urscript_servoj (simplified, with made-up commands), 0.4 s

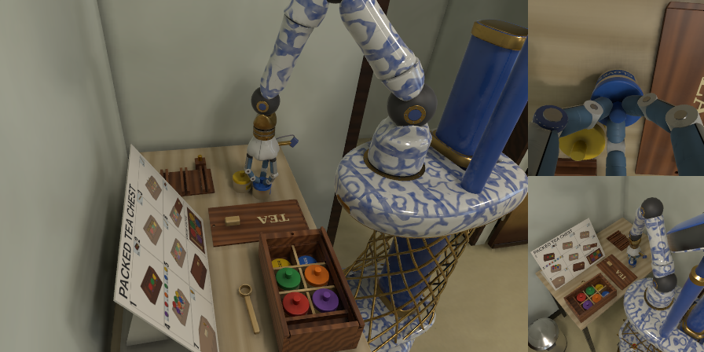R joints 32 34 -2 128 2 18 -88, 352 -194 60, -1 0 -100, 61 80 0, 11, tips 0 -12 146, 13 8 146, -11 6 146. Torso joints 570. Base. Camera 731 631 759, -34 -72 -60, -92 39 5
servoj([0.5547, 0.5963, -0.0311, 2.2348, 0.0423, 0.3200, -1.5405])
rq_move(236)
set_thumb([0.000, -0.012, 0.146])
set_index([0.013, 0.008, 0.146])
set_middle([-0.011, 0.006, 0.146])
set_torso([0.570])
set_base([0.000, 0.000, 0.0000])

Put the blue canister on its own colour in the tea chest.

servoj([0.5238, 0.4549, -0.0631, 2.2431, 0.0549, 0.4535, -1.5498])
rq_move(255)
set_thumb([0.000, 0.001, 0.139])
set_index([-0.004, -0.002, 0.135])
set_middle([0.007, -0.004, 0.134])
set_base([0.000, 0.000, -0.0001])
